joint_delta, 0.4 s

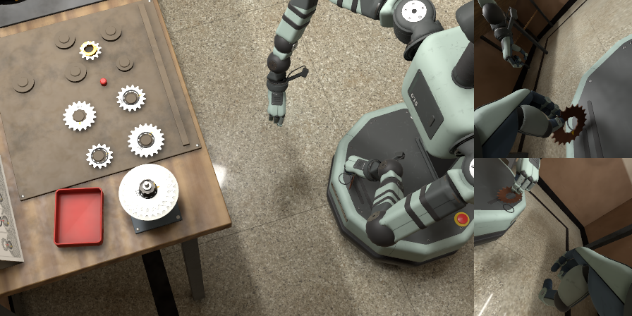R joints 75 56 40 89 -3 -15 -125, 376 -279 363, 0 0 -100, 36 93 0, 8, tips 14 25 90, 15 54 92, 5 37 62, -8 34 55. L joints 54 6 35 101 -20 56 -97, 208 -46 324, -1 1 -100, -60 80 1, 0, tips 14 -34 104, 20 -45 105, 6 -41 105, -8 -37 47. Torso joints 437. Base. Camera 838 589 2453, -13 -35 -93, -95 32 1

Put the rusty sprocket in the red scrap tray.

R500500500500500500500501t500500500i499500499m500500499r500500501 L500500516492524493510501t497483492i498506497m497511493r500500500 B500500500
